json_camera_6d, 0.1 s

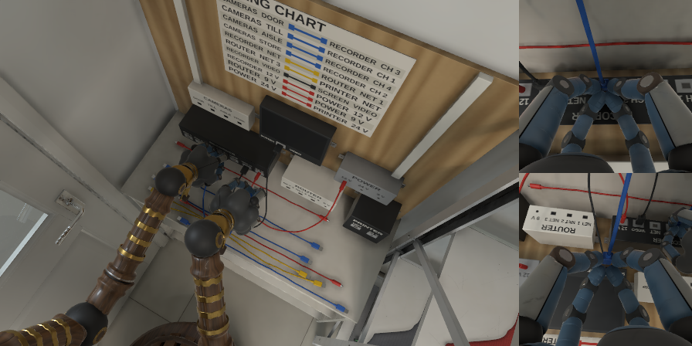R -23 61 1077, 34 -28 90, -46 -88 -10, 10, tips 0 -17 179, 20 5 178, 1 13 176, -11 -1 176. L -142 -52 1280, 34 -27 90, -88 24 41, 4, tips 0 17 177, 18 -4 178, 4 -7 171, -6 3 171. Base. Camera 1264, 0 -37 -93
{"right": {"position": [-0.023, 0.061, 1.077], "rotation": [-0.818, 0.380, 0.432, -0.462, -0.881, -0.100], "gripper": 0.010, "thumb": [0.000, -0.017, 0.179], "index": [0.020, 0.005, 0.178], "middle": [0.001, 0.013, 0.176], "ring": [-0.011, -0.001, 0.176]}, "left": {"position": [-0.142, -0.052, 1.280], "rotation": [0.328, 0.932, 0.157, -0.881, 0.241, 0.407], "gripper": 0.004, "thumb": [0.000, 0.017, 0.177], "index": [0.018, -0.004, 0.178], "middle": [0.004, -0.007, 0.171], "ring": [-0.006, 0.003, 0.171]}, "base": [0.000, 0.000, 0.000]}

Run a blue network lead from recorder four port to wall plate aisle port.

{"right": {"position": [-0.023, 0.061, 1.077], "rotation": [-0.818, 0.380, 0.432, -0.462, -0.881, -0.099], "gripper": 0.000, "thumb": [0.000, -0.013, 0.176], "index": [0.013, 0.001, 0.175], "middle": [0.000, 0.013, 0.176], "ring": [-0.011, 0.000, 0.176]}, "left": {"position": [-0.141, -0.055, 1.281], "rotation": [0.329, 0.931, 0.159, -0.880, 0.241, 0.408], "gripper": 0.000, "thumb": [0.000, -0.003, 0.164], "index": [-0.013, 0.005, 0.157], "middle": [0.000, 0.011, 0.159], "ring": [0.011, 0.000, 0.158]}, "base": [0.000, 0.000, 0.000]}
